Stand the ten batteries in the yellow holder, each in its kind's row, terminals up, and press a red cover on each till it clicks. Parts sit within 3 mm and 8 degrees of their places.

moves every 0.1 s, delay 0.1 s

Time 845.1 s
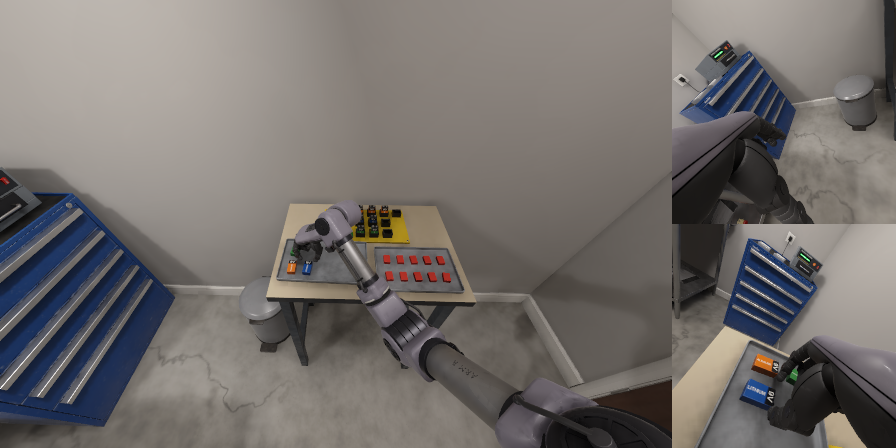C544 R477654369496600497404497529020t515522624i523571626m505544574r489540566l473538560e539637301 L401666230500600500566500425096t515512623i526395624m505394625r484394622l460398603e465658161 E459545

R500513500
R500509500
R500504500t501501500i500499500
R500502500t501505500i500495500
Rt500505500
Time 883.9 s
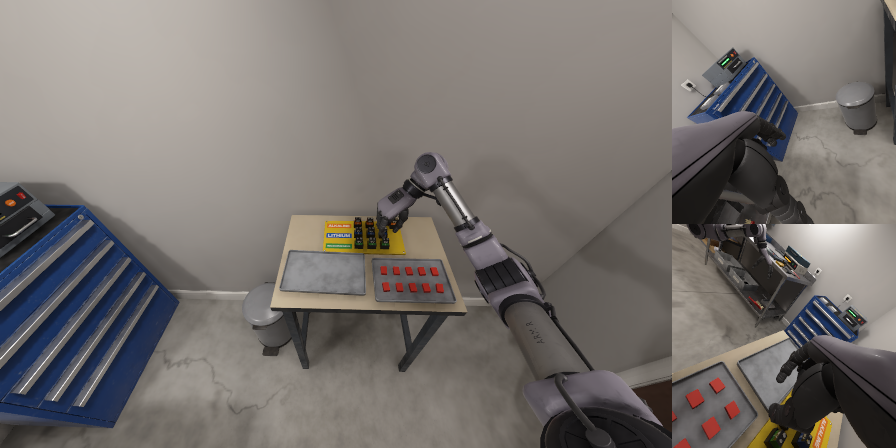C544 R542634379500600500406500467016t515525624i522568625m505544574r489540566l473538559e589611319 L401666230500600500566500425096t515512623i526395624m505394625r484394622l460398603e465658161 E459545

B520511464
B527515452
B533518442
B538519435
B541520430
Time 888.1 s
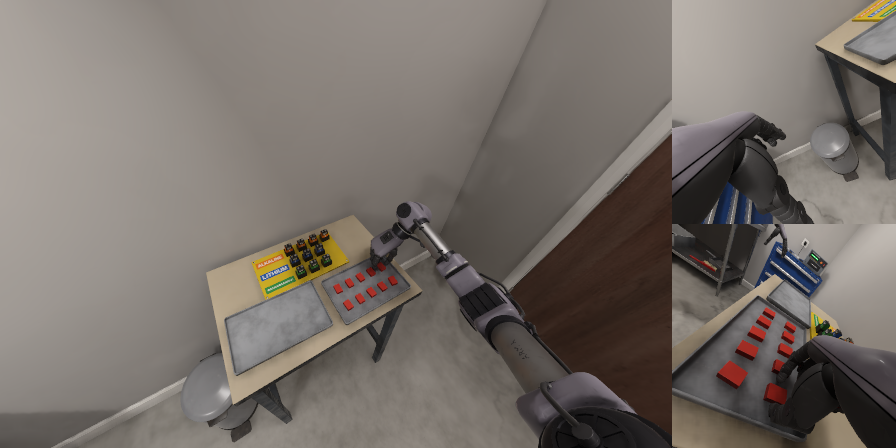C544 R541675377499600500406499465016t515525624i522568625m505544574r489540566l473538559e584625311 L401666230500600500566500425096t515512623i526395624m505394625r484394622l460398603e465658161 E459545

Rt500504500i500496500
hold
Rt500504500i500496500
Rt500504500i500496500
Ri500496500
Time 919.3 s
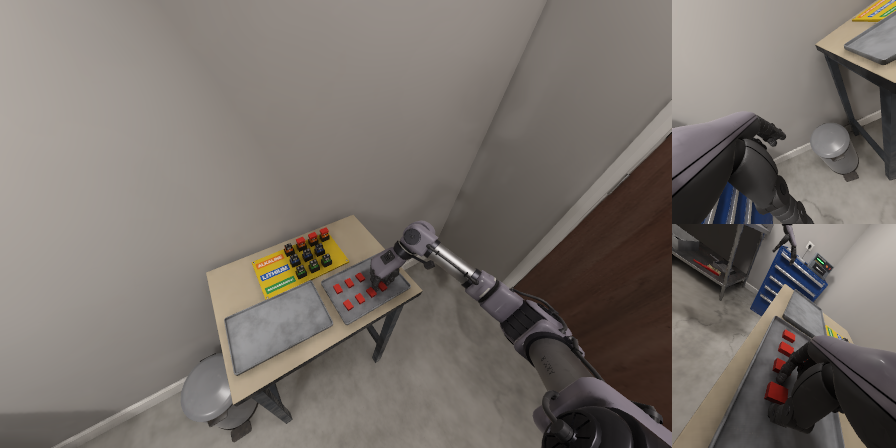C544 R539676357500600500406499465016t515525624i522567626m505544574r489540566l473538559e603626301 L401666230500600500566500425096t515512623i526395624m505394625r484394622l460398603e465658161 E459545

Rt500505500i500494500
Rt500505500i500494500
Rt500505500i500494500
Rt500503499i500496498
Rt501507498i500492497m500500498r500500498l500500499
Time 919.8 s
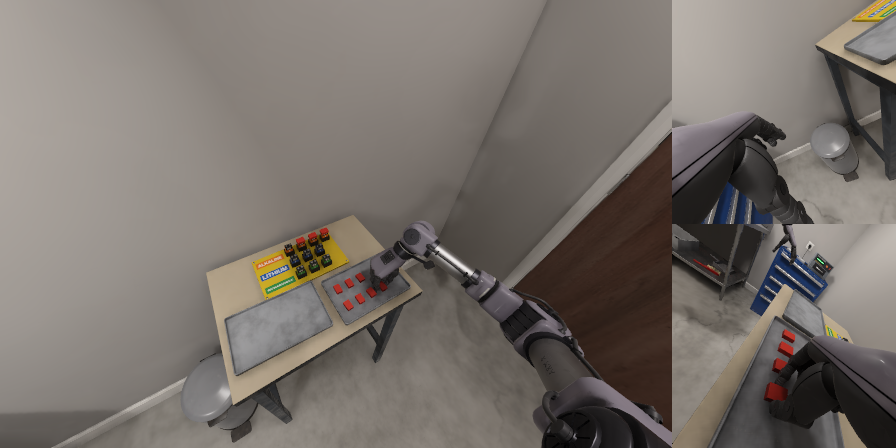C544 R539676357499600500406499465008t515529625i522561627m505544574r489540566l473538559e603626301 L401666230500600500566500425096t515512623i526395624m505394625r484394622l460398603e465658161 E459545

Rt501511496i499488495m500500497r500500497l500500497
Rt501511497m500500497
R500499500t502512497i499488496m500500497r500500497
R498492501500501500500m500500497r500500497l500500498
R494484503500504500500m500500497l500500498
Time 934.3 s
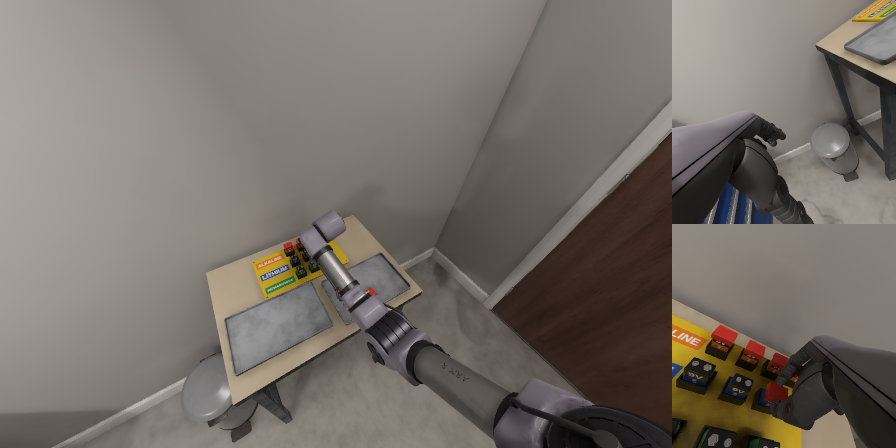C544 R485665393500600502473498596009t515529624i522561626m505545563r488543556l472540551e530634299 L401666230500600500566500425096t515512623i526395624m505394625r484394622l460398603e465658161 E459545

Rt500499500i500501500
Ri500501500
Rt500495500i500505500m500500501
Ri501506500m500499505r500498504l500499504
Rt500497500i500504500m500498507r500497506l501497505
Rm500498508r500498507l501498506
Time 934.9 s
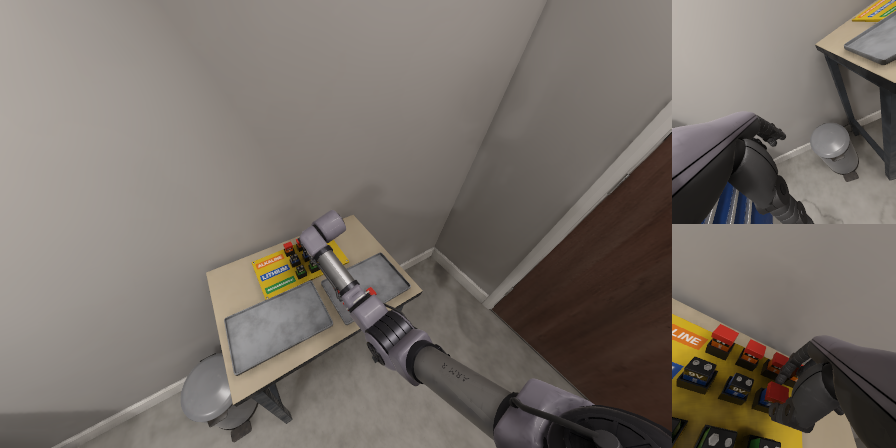C544 R485665393500600501473498596016t515524624i522567626m505544566r488542558l472539553e530634299 L401666230500600500566500425096t515512623i526395624m505394625r484394622l460398603e465658161 E459545

R500497500m500500506r500499506l500499504
R500493500m500501504r500500504l500500503
R501491500l500500502
R501491499501499500500m500500502r500500501
R502493496502497501500
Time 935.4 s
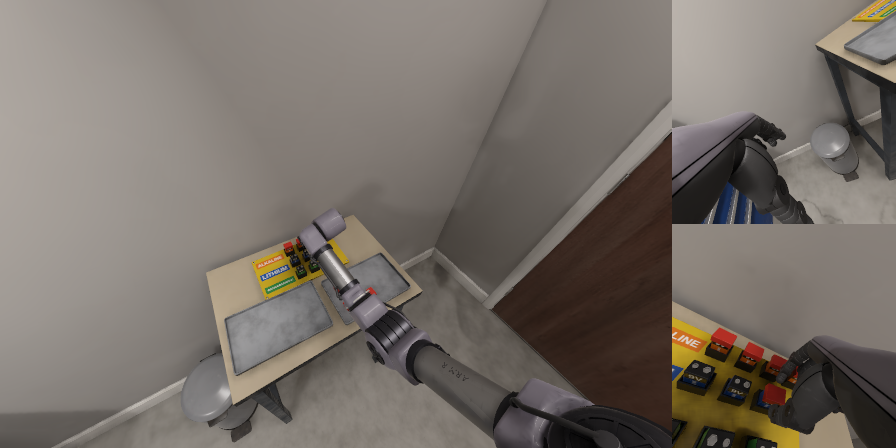C544 R485663393500600502473498596017t515524624i522568626m505544573r489540565l473538559e530634299 L401666230500600500566500425096t515512623i526395624m505394625r484394622l460398603e465658161 E459545

R505497491502497501500
R507500489502498501500
R506501488502498501500
R504503491501498501500
R502507495
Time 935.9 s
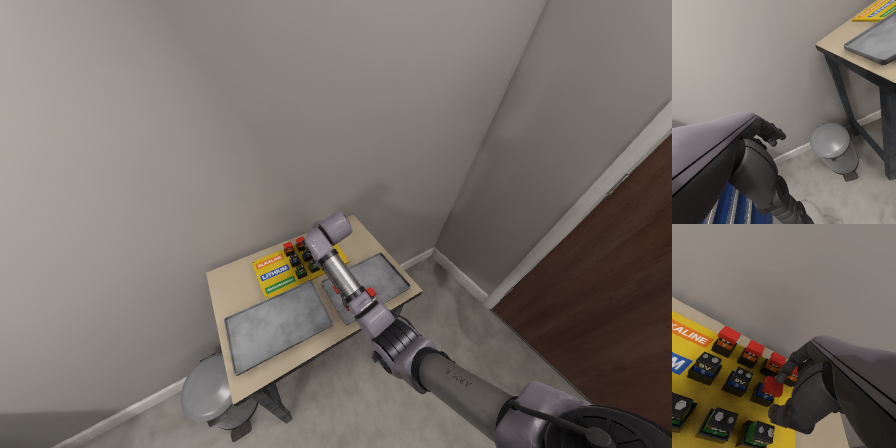C544 R488661388498600506469494595016t515524624i522568626m505543574r489540566l473538559e534639295 L401666230500600500566500425096t515512623i526395624m505394625r484394622l460398603e465658161 E459545

R502510498
R502513498
R503520495i500501500
R504527492i500503501
R505530491
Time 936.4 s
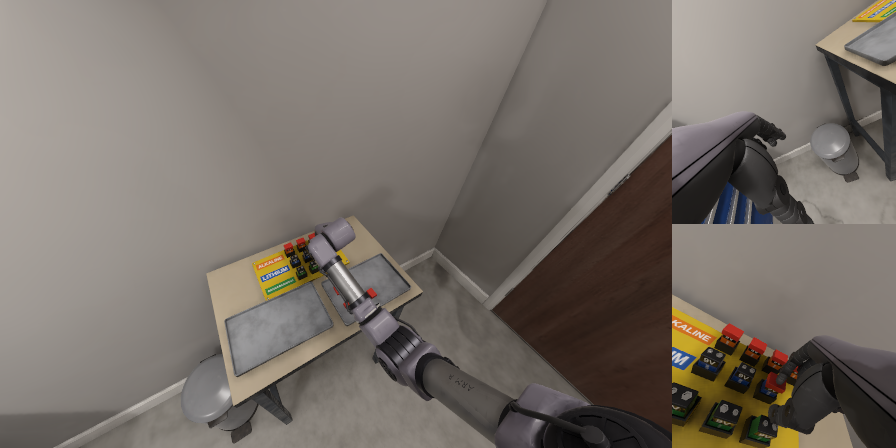C544 R488663387495600509468490594015t515524624i522565624m505543574r489540566l473538559e537642292 L401666230500600500566500425096t515512623i526395624m505394625r484394622l460398603e465658160 E459545

R505529490i500505503
Ri501507503
Ri501507504
Ri501508504
R504520492i501509504
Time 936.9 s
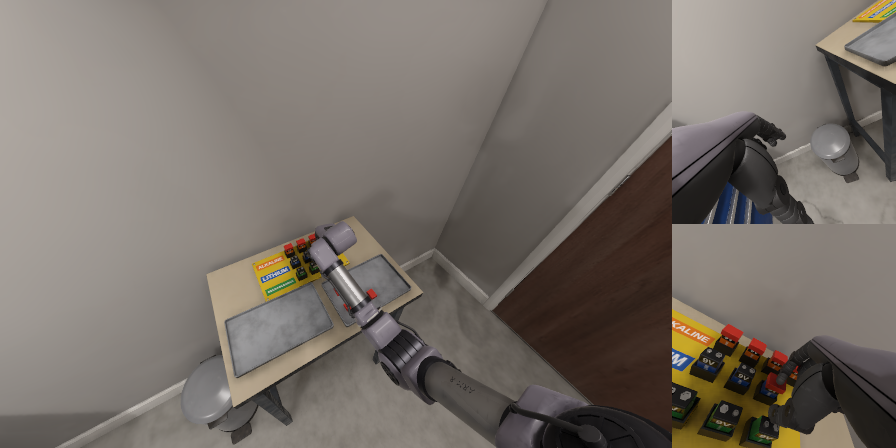C544 R488664387494599511468488594015t515524624i522565623m505543574r489540566l473538559e537643291 L401666230500600500566500425096t515512623i526395624m505394625r484394622l460398603e465659160 E459545

R502505496i501510504
R502496497495498496500i501510503
R504494497497494497500
R508494495499487498500i500503500
R514496489499480499500i500496499
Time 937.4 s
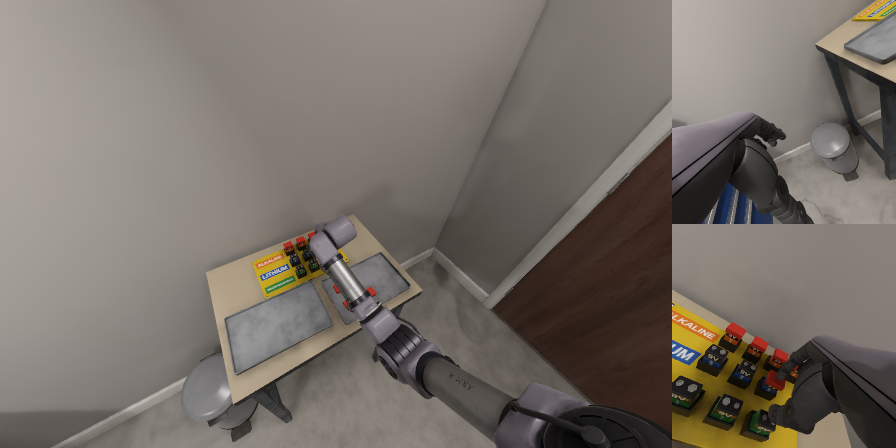C544 R489661386497600506464493593020t515524624i523574628m505543574r489540566l473538559e537641294 L401666230500600500566500425096t515512623i526395624m505394625r484394622l460398603e465658161 E459545

R520499483499475499500i499494498
R524501480499472499500
R527502478499471499500i500497499
R528503476499471499500
R529505475499471499500
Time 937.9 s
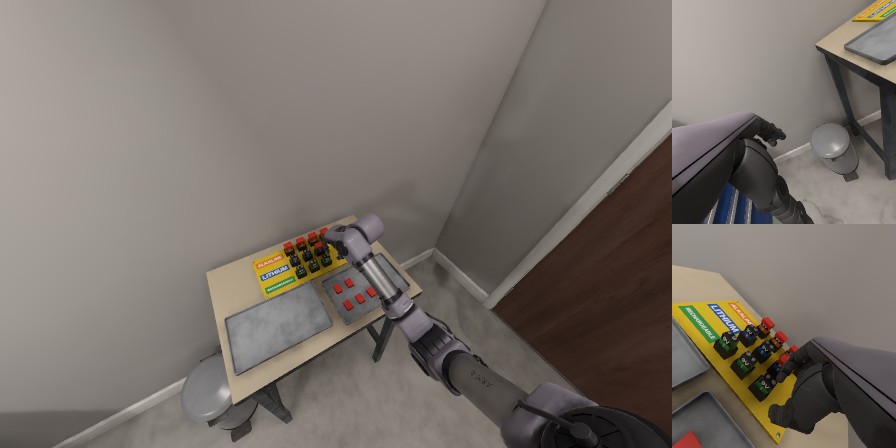C544 R500661377497600504426495567017t515524624i522569626m505543574r489540566l473538559e558644296 L401666230500600500566500425096t515512623i526395624m505394625r484394622l460398603e464658161 E459545

R529505475499471500500
R529505475498471500500
R529506475498470499500
R528507475499471499500
R527507477499472500500
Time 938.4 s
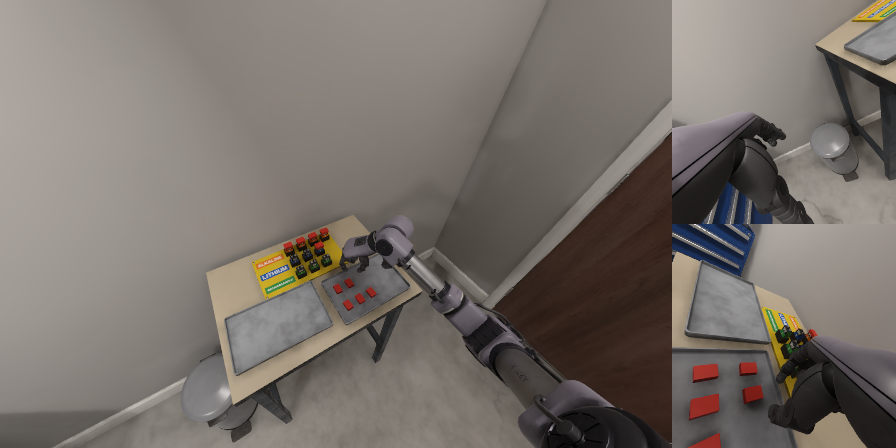C544 R515664363498600502402498518017t515524624i522568626m505543574r489540566l473538559e588637298 L401666230500600500566500425096t515512623i526395624m505394625r484394622l460398603e464658161 E459545

R525507479498472500500
R522508482498472499500
R516508486499477499500
R510508491499484500500
R506507495499491500500
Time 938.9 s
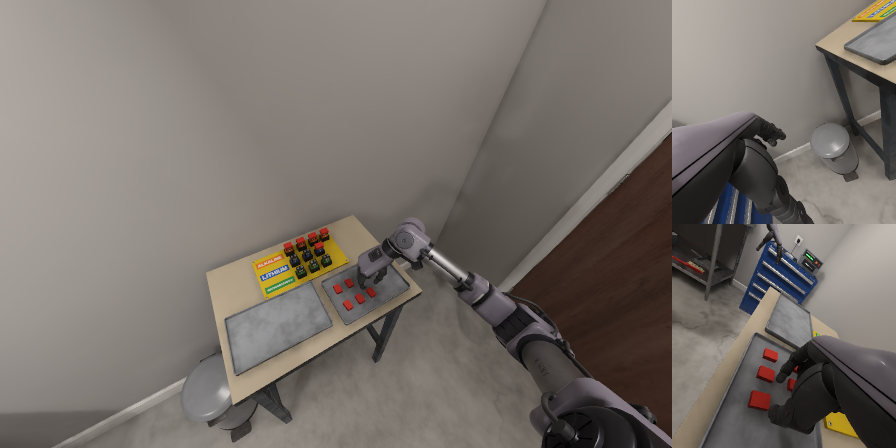C544 R528668353499600500405499469017t515524624i522568626m505543574r489540566l473538559e600629300 L401666230500600500566500425096t515512623i526395624m505394625r484394622l460398603e465658161 E459545

hold
hold
hold
R499506501500500499500
R499511501501500499500
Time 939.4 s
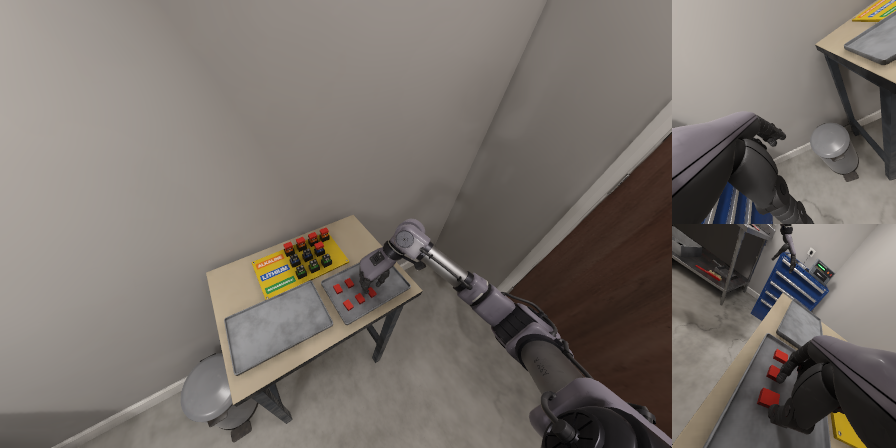C544 R529670352499600499408499462017t515524624i522568626m505543574r489540566l473538559e599629300 L401666230500600500566500425096t515512623i526395624m505394625r484394622l460398603e465658161 E459545

R499513500
R500512499
R500509500
R500505501t501501500i500498500
Rt501505500i500495500
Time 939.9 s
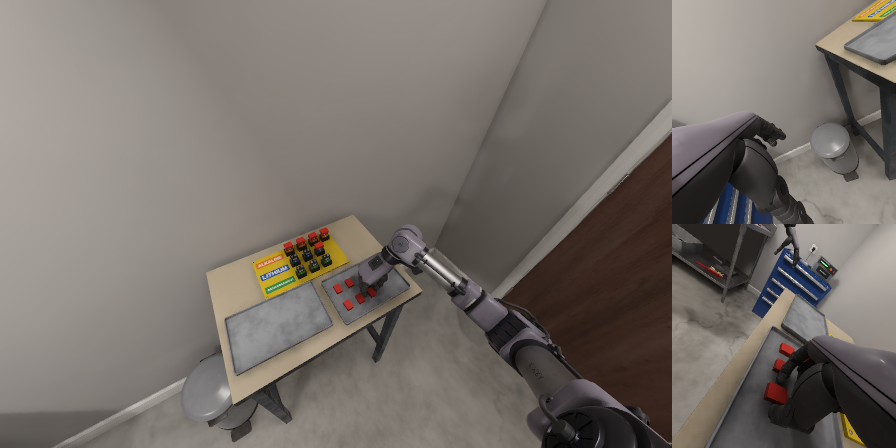C544 R529676352500600500408500462017t515524624i522568626m505543574r489540566l473538559e596632298 L401666230500600500566500425096t515512623i526395624m505394625r484394622l460398603e465658161 E459545

Rt500505500
Rt500505500i500495500
Rt500504500i500495500
Rt500504500i499495500
Rt500502499i500498499
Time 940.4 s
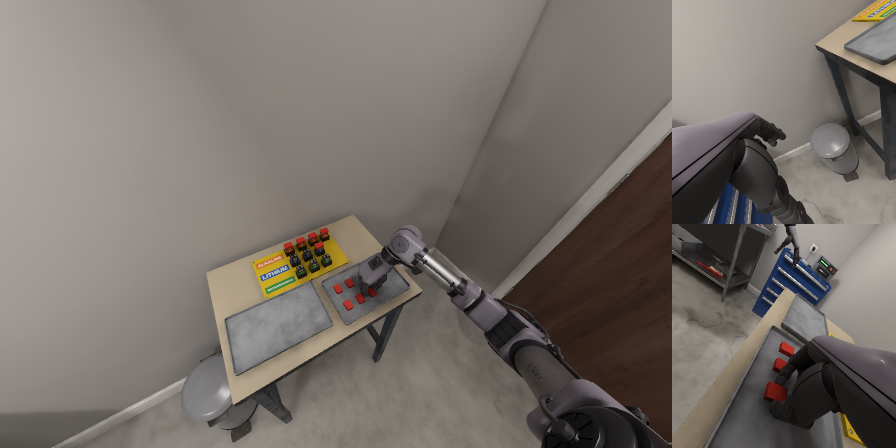C544 R529676352500600500408500462009t515529625i522562626m505543574r489540566l473538559e596633298 L401666230500600500566500425096t515512623i526395624m505394625r484394622l460398603e465658161 E459545

Rt501506498i500494497m500500498r500500499l500500499
Rt501510497i499490496m500500497r500500497l500500497
Rt501511497i499489496m500500497
R500499500i499490497m500500497r500500497
R498493501500502500500t502511497m500500497r500500497l500500498
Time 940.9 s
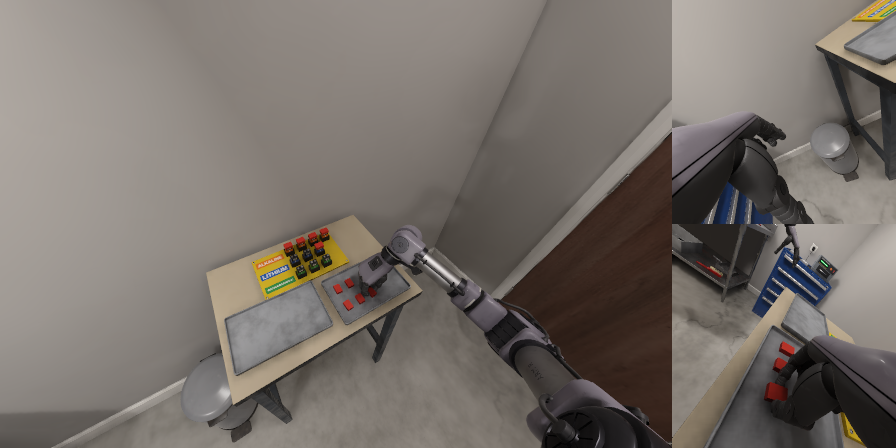C544 R529676352500600500408500462007t514530624i522561625m505543572r489540563l473538556e596633298 L401666230500600500566500425096t515512623i526395624m505394625r484394622l460398603e465658161 E459545

R495487503500506500500m500500497l500500498
R489483507500513500500m500500497r500500497l500500498
R483482511500520500500t503510498m500500497r500501497l500501498
R476484515500525500500
R472488517500526501500m500500497r500501498l500501498
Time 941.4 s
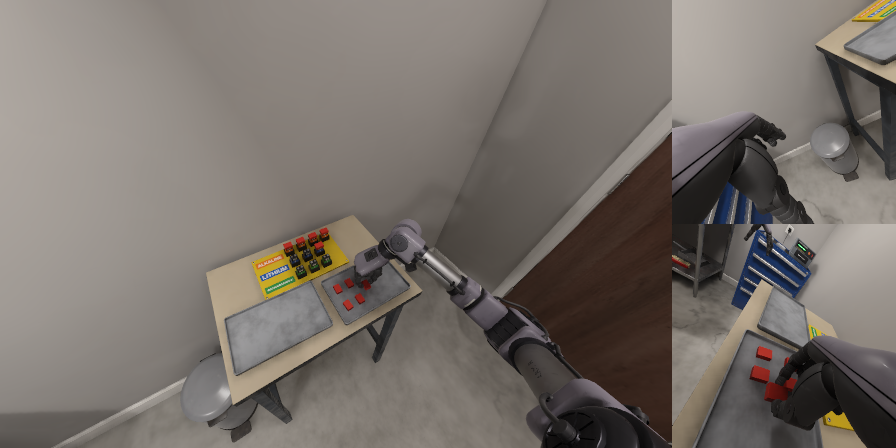C544 R523668356500600500401500484007t514531624i522561625m505544567r488541558l473538554e596632299 L401666230500600500566500425096t515512623i526395624m505394625r484394622l460398603e465658161 E459545

R468489519501527501500
R467491521501527500500
R466492522501527500500m500501498r500501499l500501499
R465493522501527500500
R464494523501528500500
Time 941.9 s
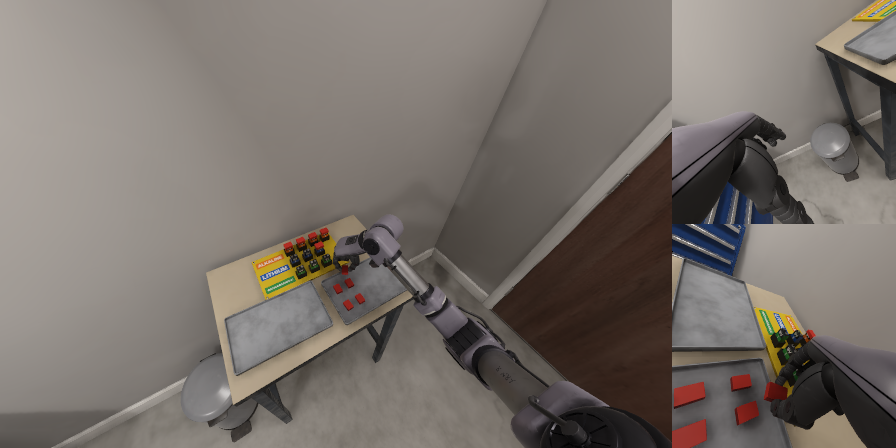C544 R506663367499600500406499535007t514531624i522561625m505544563r488542557l472539552e575641298 L401666230500600500566500425096t515512623i526395624m505394625r484394622l460398603e465658161 E459545

R465495522500527499500
R466496522500527499500
R466496521501527500500
R466497520502527500500
R469498519501526499500
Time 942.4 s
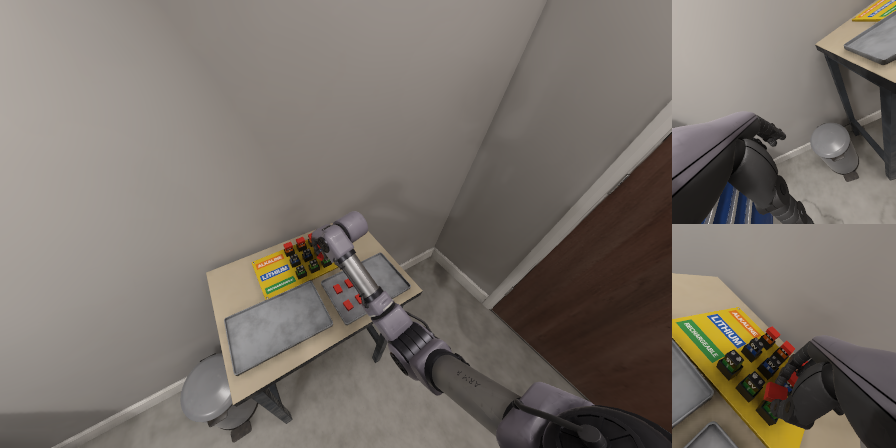C544 R487660379498600500436499577007t514531624i522561625m505545563r488542556l472540551e543642296 L401666230500600500566500425096t515512623i526395624m505394625r484394622l460398603e465658161 E459545

R473500517501526499500
R477501514501523499500
R485504508501517499500
R491506505501511499500
R496505502501506500500
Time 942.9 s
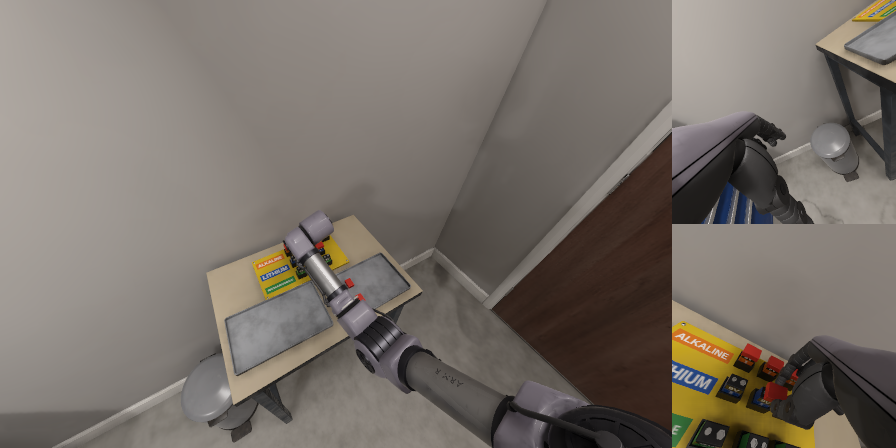C544 R475661386500600501471499596007t514531624i522561625m505545563r488542556l472540551e523634295 L401666230500600500566500425096t515512623i526395624m505394625r484394622l460398603e465658161 E459545

hold
hold
hold
hold
R500503500499499499500
R500505500
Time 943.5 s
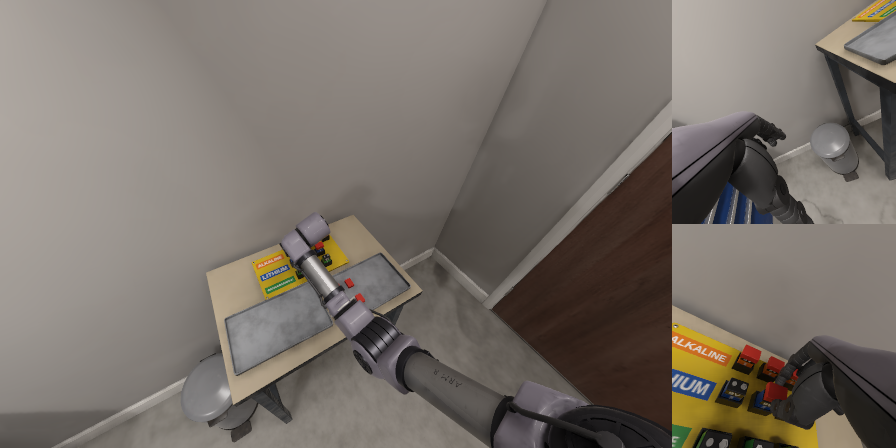C544 R474661387500600502474498597007t514531624i522561625m505545563r488542556l472540551e522633295 L401666230500600500566500425096t515512623i526395624m505394625r484394622l460398603e465658161 E459545

R501506500
R501506500
R500506500
R500505500
hold
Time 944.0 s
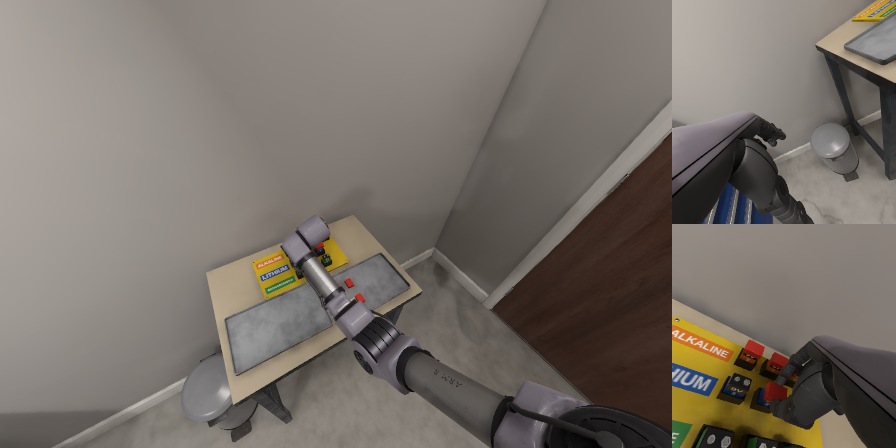C544 R475665387500600501474499596007t515531624i522561625m505545563r488542556l472540551e522633295 L401666230500600500566500425096t515512623i526395624m505394625r484394622l460398603e465658161 E459545

hold
Rt502508498i499492498
Rt501503499i500497499
Rt500499500i500501500
hold
Rt500499500i500501500
Rt500499500i500501500
Rt500497500i500503500
Rt500496500i500505500m500499503r500499503l500499502
Rm500499507r500499505l500499504
